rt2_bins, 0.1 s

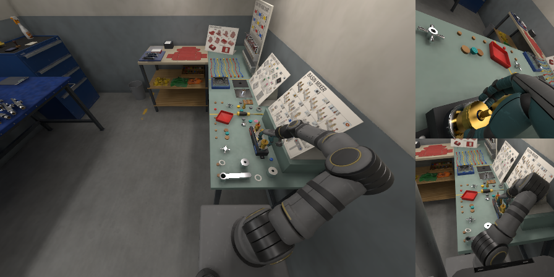R 516 -170 892, -1 -2 -100, 84 55 -1, 44, tips 12 11 104, 20 67 105, 5 67 106. Base. Head 0 50. Camera 16 158 1517, 64 0 -77, 0 -100 0

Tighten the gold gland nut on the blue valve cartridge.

0 128 128 128 128 128 158 116 128 128 128 128 128 128 128 128 128 128 128 128 128 128
